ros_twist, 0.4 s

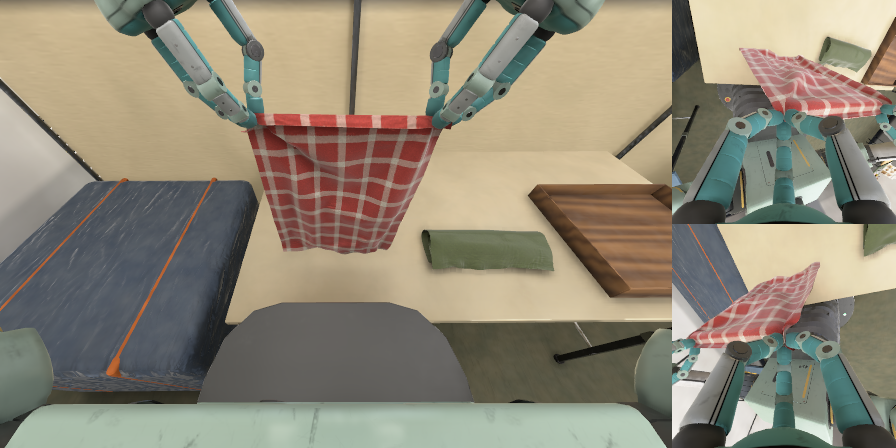R 362 -123 415, -1 38 -93, -75 -62 -25, 2, tips 0 -8 147, 8 5 147, -8 5 147. L 363 101 414, 1 -38 -93, 65 -71 29, 1, tips 0 9 146, 7 -5 147, -7 -4 147. Base. Head 0 50. Camera 102 0 527, 64 0 -77, 0 -100 0

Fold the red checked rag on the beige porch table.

right_twist: {linear: {x: 0.000, y: 0.000, z: 0.000}, angular: {x: 0.00, y: 0.00, z: 0.00}}
right_gripper: {position: 0.000}
right_thumb: {thumb_x: 0.000, thumb_y: 0.000, thumb_z: 0.000}
right_index: {index_x: 0.000, index_y: 0.000, index_z: 0.000}
right_middle: {middle_x: 0.000, middle_y: 0.000, middle_z: 0.000}
left_twist: {linear: {x: 0.000, y: 0.000, z: 0.000}, angular: {x: 0.00, y: 0.00, z: 0.00}}
left_gripper: {position: 0.005}
left_thumb: {thumb_x: 0.000, thumb_y: 0.000, thumb_z: 0.000}
left_index: {index_x: 0.000, index_y: 0.000, index_z: 0.000}
left_middle: {middle_x: 0.000, middle_y: 0.000, middle_z: 0.000}
cmd_vel: {linear: {x: 0.000, y: 0.000}, angular: {z: 0.000}}
head: {pan: 0.00, tilt: 0.00}
